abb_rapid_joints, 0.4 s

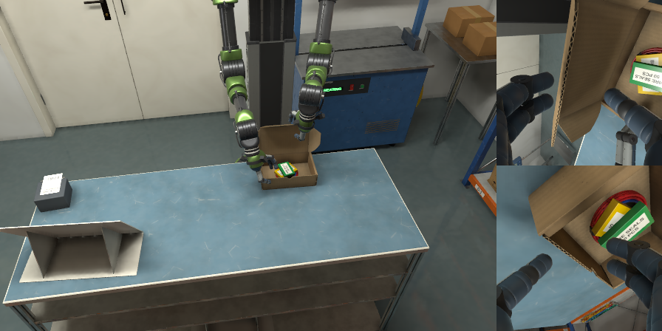R joints -6 16 69 7 -56 -139, 597 -80 889, -10 52 -85, -86 38 34, 53, tips 0 -35 146, 12 34 147, -12 34 147. L joints -18 26 83 3 -108 -150, 502 31 1052, -64 -17 -75, 74 13 -66, 49, tips 0 34 146, 12 -32 146, -12 -33 146. Torso joints 778. Base. Camera 1755 -231 2055, -72 4 -69, 8 100 -3
T_ROB_R: MoveAbsJ [-6.2,16.2,69.0,7.0,-55.9,-139.4], vmax, fine, tool0;
T_ROB_R: g_MoveTo 52.6;
T_ROB_R: Set_thumb [0.0,-35.4,145.7];
T_ROB_R: Set_index [11.5,33.9,146.5];
T_ROB_R: Set_middle [-11.5,34.5,146.8];
T_ROB_L: MoveAbsJ [-17.7,25.6,82.6,2.7,-107.6,-149.6], vmax, fine, tool0;
T_ROB_L: g_MoveTo 48.9;
T_ROB_L: Set_thumb [0.0,33.5,145.9];
T_ROB_L: Set_index [11.5,-32.4,146.5];
T_ROB_L: Set_middle [-11.5,-32.6,146.3];
Set_torso [777.6];
Set_base [0.0,0.0,0.0];

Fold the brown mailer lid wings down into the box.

T_ROB_R: MoveAbsJ [-6.3,16.3,69.5,6.9,-56.4,-139.3], vmax, fine, tool0;
T_ROB_R: g_MoveTo 52.3;
T_ROB_R: Set_thumb [0.0,-34.9,144.9];
T_ROB_R: Set_index [11.5,33.6,146.5];
T_ROB_L: MoveAbsJ [-17.3,27.9,80.5,2.7,-107.8,-150.0], vmax, fine, tool0;
T_ROB_L: g_MoveTo 52.0;
T_ROB_L: Set_thumb [0.0,34.7,146.0];
T_ROB_L: Set_index [11.5,-34.1,146.5];
T_ROB_L: Set_middle [-11.5,-34.5,146.6];
Set_base [-0.1,-0.1,0.0];
